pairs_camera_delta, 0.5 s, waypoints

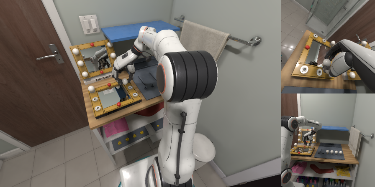R -100 -83 732, -2 65 76, -98 13 -14, 30, tips 22 41 176, 33 92 177, 8 93 178, -14 61 79, -31 60 72. Base. Head -20 45. Camera 584, 0 -71 -71

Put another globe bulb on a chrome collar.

position x=-150 y=+39 z=-51 rotation rx=-3.4 ry=-22.3 rz=-25.1 grip=-15 thumb thumb_x=+0 thumb_y=+13 thumb_z=-3 index index_x=-1 index_y=-4 index_z=-1 middle middle_x=+0 middle_y=-9 middle_z=-3 ring ring_x=+0 ring_y=+0 ring_z=+0 little little_x=+1 little_y=-1 little_z=+0 | base forward=+0 left=+0 turn_left=+0.0 | head pan=+0.1 tilt=+0.0
